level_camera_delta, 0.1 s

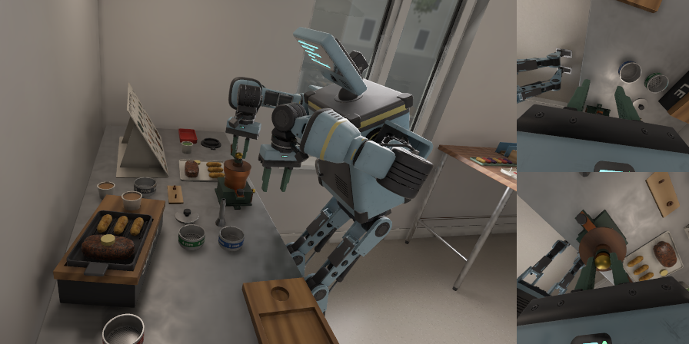R 6 455 1092, -1 100 0, -98 -1 19, 27. L 117 435 840, -1 100 0, -95 -1 -30, 46. Base. Camera 637, 7 43 90, 99 -16 0

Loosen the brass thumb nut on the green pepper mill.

R502500500501500500510 L501500500 B500500500
